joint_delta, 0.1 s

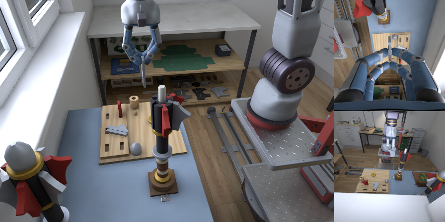R joints -2 6 101 1 71 2, 758 23 393, 1 1 -100, 100 0 1, 2, tips 18 -7 145, 18 11 145, -18 5 145, -18 -5 145. Torso joints 365. Base. Camera 790 617 686, -13 -77 -63, -99 16 1

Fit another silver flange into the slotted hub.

R449469496503534553498t500510495i500485493m500485492r500515492 B500500500
